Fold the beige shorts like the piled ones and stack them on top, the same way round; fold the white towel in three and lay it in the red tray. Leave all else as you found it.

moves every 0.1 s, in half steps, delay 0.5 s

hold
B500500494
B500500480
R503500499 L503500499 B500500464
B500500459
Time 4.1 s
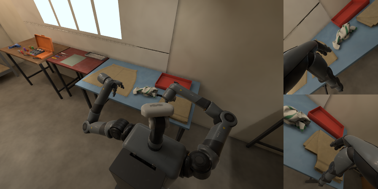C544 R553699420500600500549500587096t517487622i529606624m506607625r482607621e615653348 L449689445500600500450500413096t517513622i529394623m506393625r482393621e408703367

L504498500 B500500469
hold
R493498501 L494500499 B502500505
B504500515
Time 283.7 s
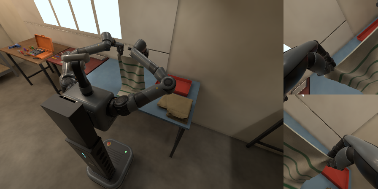C544 R501642497504599513529486595000t513537624i524551625m506551626r487547621e537627393 L451642521507599511446514417000t512461623i523455623m506449627r487452621e350633480

R512532527 L513532525499500502500
R513530525498500499500 L513530525
R511522520 L510524522
R507516514 L506516516500498500500
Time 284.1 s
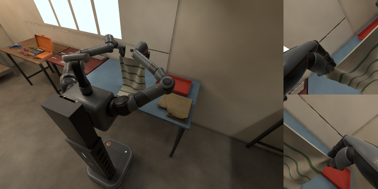C544 R504649503504599512529488595000t513537624i524551625m506551626r487547621e537630396 L453649527507599510446512417000t512461623i523455623m506449627r487452621e353636482

R503508508 L502508505
hold
hold
R499500497499500502500
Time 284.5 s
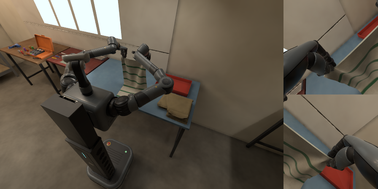C544 R507656509503599511530489595000t513537624i524551625m506551626r487547621e536633400 L456656533506599509445511417000t512461623i523455623m506449627r487452621e356639483

hold
hold
R500498500
hold
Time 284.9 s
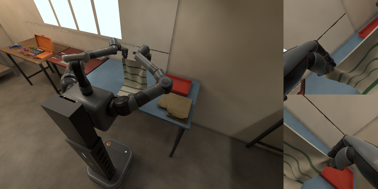C544 R508658511504599510530489595000t513537624i524551625m506551626r487547621e536634402 L457658535506599509446511417000t512461623i523455623m506449627r487452621e357640483

hold
hold
hold
hold
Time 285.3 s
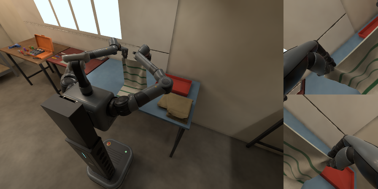C544 R508659511503599510530490595000t513537624i524551625m506551626r487547621e536634401 L457658535506599509446511417000t512461623i523455623m506449627r487452621e357640483

hold
hold
hold
hold
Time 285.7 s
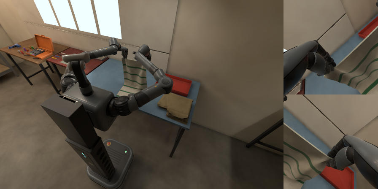C544 R508658511503599510530490595000t513537624i524551625m506551626r487547621e536634401 L457658535506599509446511417000t512461623i523455623m506449627r487452621e357640483

hold
hold
hold
R504506506 L503504503
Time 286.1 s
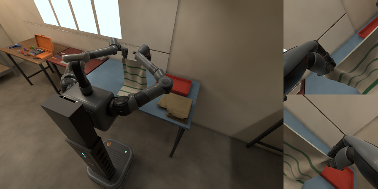C544 R508658511503599510530489595000t513537624i524551625m506551626r487547621e536634401 L457658535506599509446511417000t512461623i523455623m506449627r487452621e357640483

R508512512501498498500 L504512506500498500500
R511518520501496498500 L506520511500496500500
R513522525502496501500 L509522515501496498500
R515524526502496501500 L511524516501496498500
R515524526503496499500 L508526517503494499500
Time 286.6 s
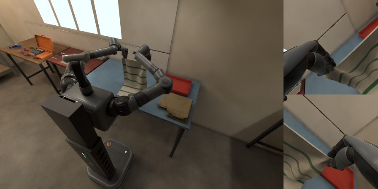C544 R508658511503599510530489595000t513537624i524551625m506551626r487547621e536634401 L457658535506599509446511417000t512461623i523455623m506449627r487452621e357640483

R515524526503496499500 L508526517
R515526526502494501500 L510526517500496500500
R513526525502494501500 L510526517500494500500
R515526526501496498500e493504510 L510526517503494499500
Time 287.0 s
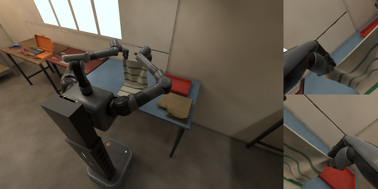C544 R511663516503599511527489596000t513537624i524551625m506551626r487547621e535637403 L459663538506599509448511415000t512461623i523455623m506449627r487452621e359642484

R513526525501496498500e492504514 L511526516503494499500
R513522525502496501500 L510526517
R513524525502494501500 L509526519501496498500
R513526525503494499500 L511528520501494498500e513504501
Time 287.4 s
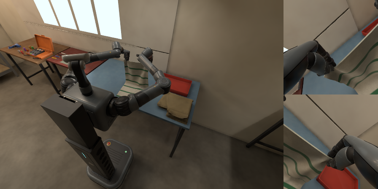C544 R514668522502599512523488596000t513537624i524551625m506551626r487547621e534640406 L461668542506599510451512414000t512461623i523455623m506449627r487452621e362644485

R513528525 L511528520503496499500e513504501
R513528525504500500500 L511526520503498499500e514512502
R511526524 L510528522503498497500
R511526524505500498500 L509526524505500498500
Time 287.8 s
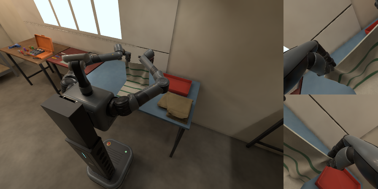C544 R517674528502599513520487597000t513537624i524551625m506551626r487547621e532642410 L463674546506599512454513412000t512461623i523455623m506449627r487452621e365647485

R509528525505500498500 L509528524
R509528525504500500500 L507528525503500499500
R508526527504500500500 L507528525503498497500
R509526525504500500500 L508528527505498498500
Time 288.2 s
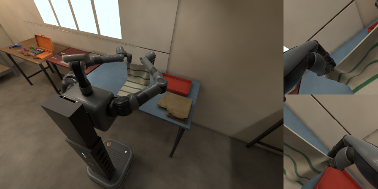C544 R520680533502599515518485597000t513537624i524551625m506551626r487547621e530645413 L466680551507599513457515411000t512461623i523455623m506449627r487452621e368649485

R507528525504500500500 L509528525505500498500
R507528525505500498500 L507528525505500498500
R507528525505500498500 L507528525503500497500
R506528522507500499500 L507528525505500498500
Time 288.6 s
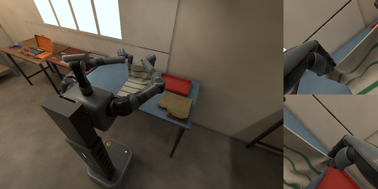C544 R522687539503598518518482597000t513537624i524551625m506551626r487547621e527649417 L468687556508598516456517412000t512461623i523455623m506449627r487452621e372652485

R505530519507500499500 L505530519508500497500
R502528510507500499500 L502530512509500495500
R497522492507500499500 L495524491
R491516475 L490514472503498497500
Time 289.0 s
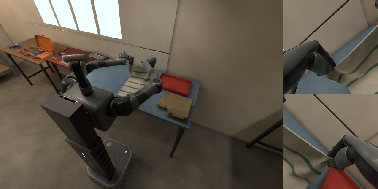C544 R524693545504598521517479596000t513537624i524551625m506551626r487547621e523652421 L470693562509598519457521412000t512461623i523455623m506449627r487452621e375656485

R491514466504500500500e530508465 L487512464503498497500e463510499
R490516467506500501500e528510466 L489516465505500498500e466510498
R489524469506500501500 L490524467505500498500e470512498
R490528472504500500500 L490528472503500497500e471516496
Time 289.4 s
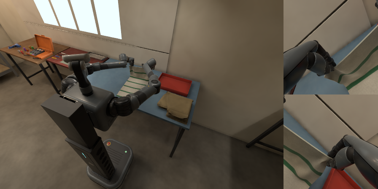C544 R525699548505597525517474595000t513537624i524551625m506551626r487547621e521657423 L471700566512597523457526413000t512461623i523455623m506449627r487452621e377660485

R492526473504500500500 L490526474503500497500e474518495
R492526473504500500500 L489526469505500498500e476520494
R490526472505500498500 L489524469505500498500e477522492
R490526472507500499500 L489526469505500498500e478526490
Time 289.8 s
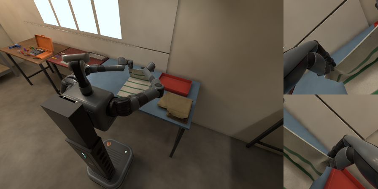C544 R522703542505595529517470594000t513537624i524551625m506551626r487547621e527659416 L468703558513595527458530414000t512461623i523455623m506449627r487452621e370663484

R492528473506500501500 L490526472505500498500e480522491
R492528473506500501500 L490528472506500496500e480520491
R490526472507500499500 L490526472506500496500
R490526472507500499500 L489526469506500496500
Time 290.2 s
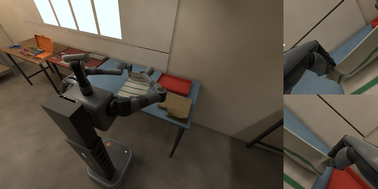C544 R521709536506594533517467593000t513537624i524551625m506551626r487547621e531664410 L466709552515594530459534415000t512461623i523455623m506449627r487452621e365667483

R491528470507500499500 L489528469506500496500
R492526473507498499500 L490528472505500498500
R492522477504498500500 L492522477505500498500
R496516485504500500500 L496514485
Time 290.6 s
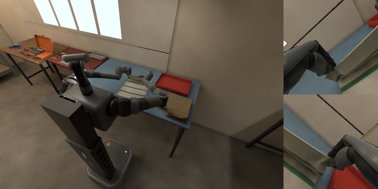C544 R519715530507592538517462591000t513537624i524551625m506551626r487547621e533670404 L464715546517592534459538417000t512461623i523455623m506449627r487452621e360672481

R497510492 L497508492
hold
hold
hold
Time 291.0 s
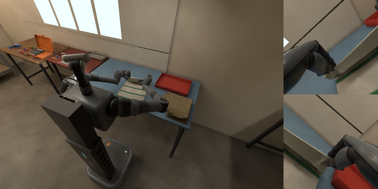C544 R517720524508590542515457589000t513537624i524551625m506551626r487547621e534677397 L462721540519590538460543419000t512461623i523455623m506449626r487452621e356677479

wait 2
R500504496 L498504495
R498508490 L497508492503500499500
R496512485502500501500 L495514487
R495516482504500500500 L495518482503498497500
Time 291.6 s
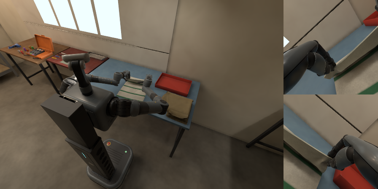C544 R516722522508590544516456588000t513537624i524551625m506551626r487547621e534680394 L462722538519590539460544419000t512461623i523455623m506449626r487452621e355678478

R495520481504500500500 L493518482503498497500
R495520481504500500500 L493518480503500497500e492508494
R495520482504500500500 L495520482505500498500
R493520482504500500500 L495520482505500498500
R493520482504500500500 L493520482
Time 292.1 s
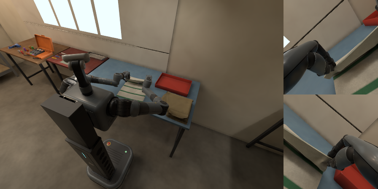C544 R515723521508589544516455588000t513537624i524551625m506551626r487547621e534681393 L461724536520590540460545420000t512461623i523455623m506449626r487452621e354680477

R495520482504500500500e497516481 L493520482503500497500
R495520482 L494520484505500498500
R496522483503500499500 L495522482
R496522483504500500500 L495522482503500499500
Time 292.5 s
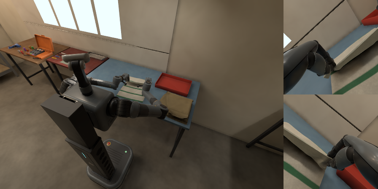C544 R514728517508588547516452587000t513537624i524551625m506551626r487547621e533686388 L460728533521588543462548421000t512461623i523455623m506449626r487452621e352683475

R496520483 L495522482
R495516487503500499500 L495516487503500499500
R495512491 L497512492503500499500
hold
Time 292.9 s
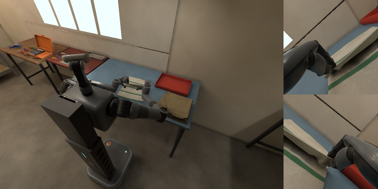C544 R513732513508587549515450585000t513537624i524551625m506551626r487547621e532690384 L458732529522586546462551423000t512461623i523455623m506449626r487452621e351686473

L500502500
hold
hold
Ri498480491m500489494 Li499513493m500513493
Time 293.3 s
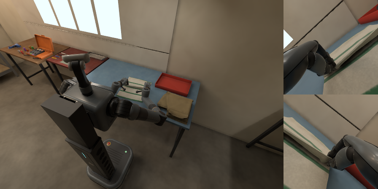C544 R512736509509585551515448584000t513537624i524551625m506551626r487547621e530695380 L457737525523585547463553424000t512461623i523455623m506449626r487452621e350689471

Rt506521491i499491496m500498496r499508501 Lt506482492i500503498m500504496r499493501
Rt504498498i501510500m500511500r498520502 Lt505505499i502482503m500484501r498480502
Rt504481500i502524500m500522501r497530502 Lt504521501i503470502m500479499r497471501
Rt504477500i502525499m500524499r498522500 Lt505525501i503469502m500478498r498481499
Ri502519499m500517499r499510498 Lt503522501i502481499
Rt500488500r500504498 Lt501515500i501492499r500495498
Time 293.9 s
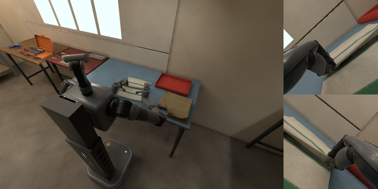C544 R512738509509585552515448584000t513537624i524551625m506551626r487547621e529695380 L457738525523585548463553424000t512461623i523455623m506449626r487452621e350690471

Rt500490500i500502500 Lt500513500
R500506500t500491500 Lt500512500
Rt500490500 Lt500512500r500499500
Rt499490501 Lt500512501
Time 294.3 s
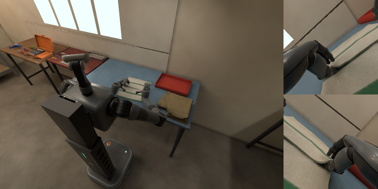C544 R512737509509585552515448584028t517526623i526570625m506570626r485574623e529695380 L457737525523585548463553424027t516473623i526430625m506430626r485427623e350689471

R499504497 L498506495t499512501
R498504495t499491501 L497504492497500501500t499512501
R498504490497500501500t499491501 L496502489t499511501
R497500488 L497500486497500503500t499511501e495492502
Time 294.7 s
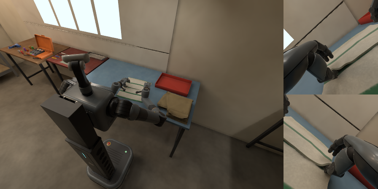C544 R512737509509585552515447584042t517519622i526578625m506578625r485578621e530695380 L457737525523585548463553424042t518481622i526422624m506423624r485422621e350689471

R496498485497498501500 L496498485495500502500t499509501e495492502
R496498485496500500500t500495501 L494496484495500502500e493494501
R496496485495500502500t500497500 L494496484t500504500e493494501
R496494485495500502500t500499500 L496494485497500501500t500501500e494496499
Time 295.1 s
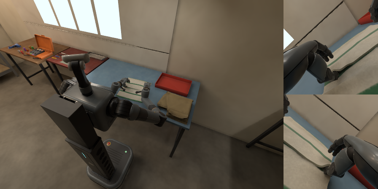C544 R512736508509585552515448584045t517516623i526578625m506578625r485578621e530695379 L457736524523585547463553423046t517485623i526422624m506423624r485422621e349689471

R496492485 L495494487497500503500t500498500
R496492485498500499500t500503500 L495492487t500495500
R497494488t500505500 L496492489497500501500t500493499
R495494491497500501500 L497494492t500494499
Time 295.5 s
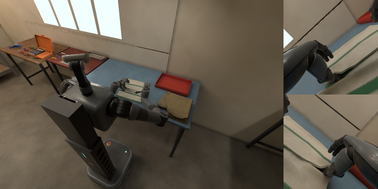C544 R511735505508587549515450585050t516511624i526578625m506578625r485578621e532693378 L456735521522587544462550422053t516492624i526422624m506423624r485422621e348688471

Rt500504500 L497498497t500496500
hold
L501500498
Lt500499500
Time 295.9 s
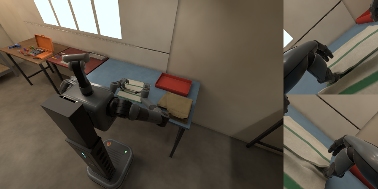C544 R510734502508588547515452586050t516512624i526578625m506578625r485578621e534690376 L455733518521588543461548421051t516489624i526422624m506423624r485422621e346687471

hold
hold
hold
hold
hold
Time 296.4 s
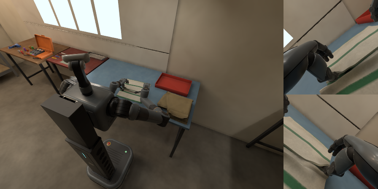C544 R509733501508588546516453587045t516516624i526578625m506578625r485578621e534689375 L454733517521588542462547420046t517484624i526422624m506423624r485422621e345686471

R497494492497500501500 L498494495497500501500
R494488484493500501500 L493488486494498504500
R491484476487502501500 L485482478489498506500
R487482468484502502500 L481482472486498507500
R485482463484502502500 L479484469485498509500i500501500e487480505
R484488461481502503500e518460495 L479488467483498508500e489480506
R484490461481502503500e515462496 L480490465484496506500e488486502
R484494461483502504500e509470493 L480494465486496507500e489490500
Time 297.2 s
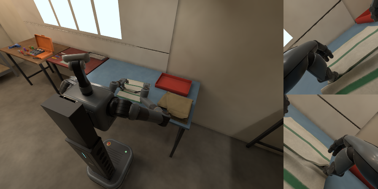C544 R509732499507589544516455588045t516516624i526578625m506578625r485578621e535687375 L454732515519590540461545419045t517484624i526422624m506423624r485422621e345686471

R484498461486502503500 L480498465486498507500
R485502459486502503500 L481500463486500507500
R485504459486502503500 L481504463487500505500
R486504461486504503500 L481506463489500506500
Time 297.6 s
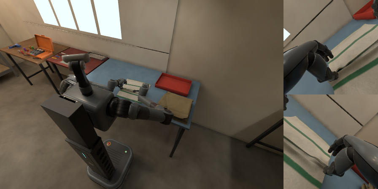C544 R506729491506594533518467592045t516516624i526578625m506578625r485578621e539679374 L449729508514594530461533414045t517484624i526423624m506423624r485422621e342682472

R486506461488504503500 L481506463489500506500
R486508461488502502500 L481508463489500506500
R486510461488502502500 L483510464489500504500e491496496
R488512462488502503500 L483510464489498504500e493498497
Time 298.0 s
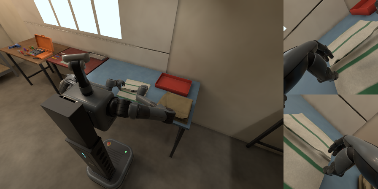C544 R502728482504598522520478595045t516516624i526578625m506578625r485578621e541674371 L444728500509598520461522411044t517484624i526423624m506423624r485422621e339680471

R491510470490502502500 L487510470492498503500e494500498
R492506479 L491508481495500502500
R496504489497500501500 L496502489
L499500497499500502500
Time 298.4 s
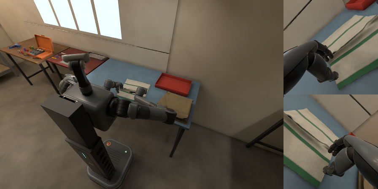C544 R499730473503599512523487596045t516516624i526578625m506578625r485578621e542672369 L440730492505599511460512409044t517484624i526423624m506423624r485422621e337680470

R500500500
hold
L500500500
R499502497 L498504499
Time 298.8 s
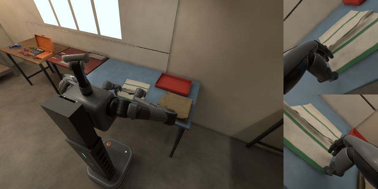C544 R497732466502600506524494597045t516516624i526578625m506578625r485578621e542671366 L437732485503600505461506408044t517484624i526423624m506423624r485422621e335680469

R499506497500502500500 L499508497
R498510495500504500500 L499510497
R497514492501506498500 L499514497
R495516491 L499516497501500498500
